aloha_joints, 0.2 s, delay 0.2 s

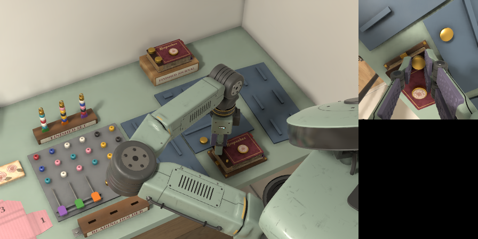R joints -33 106 84 125 74 85 -129, 555 -202 55, 0 0 -100, 60 -80 0, 20. Torso joints 619. Base. Camera -27 692 1328, 42 -52 -74, -76 -64 2
[-0.574, 1.852, 1.471, 2.182, 1.284, 1.492, -2.258, 0.17, 0.619, 0.000, 0.000, 0.000]

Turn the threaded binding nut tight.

[-0.565, 1.771, 1.432, 2.183, 1.329, 1.570, -1.463, 0.07, 0.619, 0.000, 0.000, 0.000]
